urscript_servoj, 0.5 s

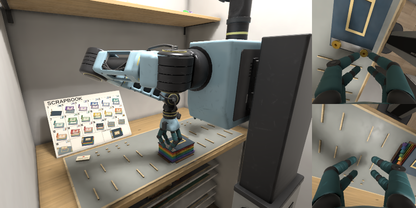R joints 40 63 -55 130 -113 94 126, 357 -224 142, 0 0 -100, -38 92 0, 32, tips 19 -24 131, 19 24 131, -19 24 131, -19 -24 131. L joints 96 29 -124 134 -109 64 -54, 266 81 103, 0 0 -100, -95 -31 0, 17, tips 19 17 131, 19 -17 131, -19 -16 131, -19 16 131. Torso joints 747. Base. Camera -256 520 501, 78 -55 -29, -58 -82 -1
servoj([0.6931, 1.1028, -0.9633, 2.2609, -1.9796, 1.6373, 2.2053]) # right
rq_move(182) # right
set_thumb([0.019, -0.024, 0.131]) # right
set_index([0.019, 0.024, 0.131]) # right
set_middle([-0.019, 0.024, 0.131]) # right
set_ring([-0.019, -0.024, 0.131]) # right
servoj([1.6674, 0.5022, -2.1628, 2.3371, -1.9080, 1.1232, -0.9418]) # left
rq_move(215) # left
set_thumb([0.019, 0.017, 0.131]) # left
set_index([0.019, -0.017, 0.131]) # left
set_middle([-0.019, -0.016, 0.131]) # left
set_ring([-0.019, 0.016, 0.131]) # left
set_torso([0.747])
set_base([0.000, 0.000, 0.0000])

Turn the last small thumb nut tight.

servoj([1.4701, 0.4992, -2.0014, 2.3242, -1.9756, 1.2909, 0.4299]) # left
set_middle([-0.019, -0.016, 0.130]) # left
